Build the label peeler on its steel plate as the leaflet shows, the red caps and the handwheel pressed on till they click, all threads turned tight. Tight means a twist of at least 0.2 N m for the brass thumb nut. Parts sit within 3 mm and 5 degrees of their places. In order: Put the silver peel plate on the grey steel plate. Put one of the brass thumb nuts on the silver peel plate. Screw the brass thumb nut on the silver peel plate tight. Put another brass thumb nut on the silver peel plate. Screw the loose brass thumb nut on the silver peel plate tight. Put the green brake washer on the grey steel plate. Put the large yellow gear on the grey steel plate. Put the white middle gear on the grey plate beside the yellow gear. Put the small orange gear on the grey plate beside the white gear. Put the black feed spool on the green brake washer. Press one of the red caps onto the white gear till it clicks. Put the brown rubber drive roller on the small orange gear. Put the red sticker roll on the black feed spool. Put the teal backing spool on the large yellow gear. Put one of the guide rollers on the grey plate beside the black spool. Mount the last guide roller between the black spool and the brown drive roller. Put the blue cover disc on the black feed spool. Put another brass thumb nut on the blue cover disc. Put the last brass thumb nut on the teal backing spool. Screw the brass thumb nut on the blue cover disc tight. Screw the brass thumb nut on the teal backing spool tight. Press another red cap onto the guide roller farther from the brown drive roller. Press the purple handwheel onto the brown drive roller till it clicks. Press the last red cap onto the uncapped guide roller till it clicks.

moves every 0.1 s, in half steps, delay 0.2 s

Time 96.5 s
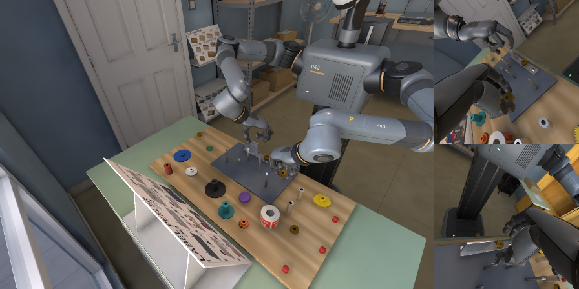C539 R529632421507600501599493510045t517516624i526578625m506578624r487541566e505568499 L546633376500600500556500417018t517471623i525436624m506437625r486457556e644589360

R438496528500538504500e503488552 L512482569502538498500
R438496528500538504500 L510484570500538498500
R438496528500538504500 L510490564500534500500
R438498528500538504500 L509500554500530500500
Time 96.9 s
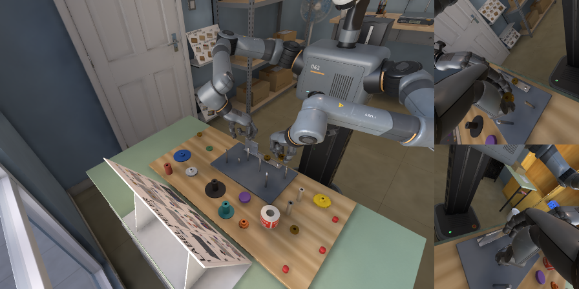C539 R515631427504600500598496481045t517516624i526578625m506578624r487541566e505566511 L549629391500600500531500405018t517471623i525436624m506437625r486457556e640589360

R439496526500538504500 L508512540502522500500
R443496525500534504500 L506528528502512500500
R457498521500526502500 L503546516500506498500
R473500512500518502500 L500558506500502500500e500516502
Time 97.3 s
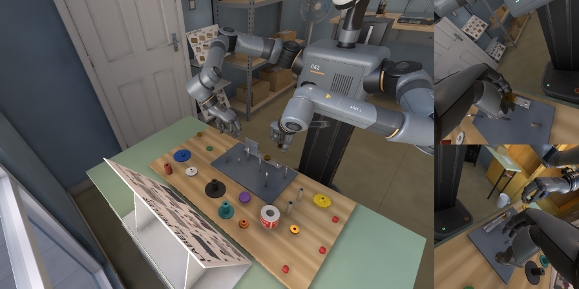C539 R501630433502600500588498453045t517516624i526578625m506578624r487541566e507565521 L551629403500600500509500400018t517471623i525436624m506437625r486457556e634590362

R486500505 L500564502e504520502
R496498500 L502562498
L502552500
L500538500
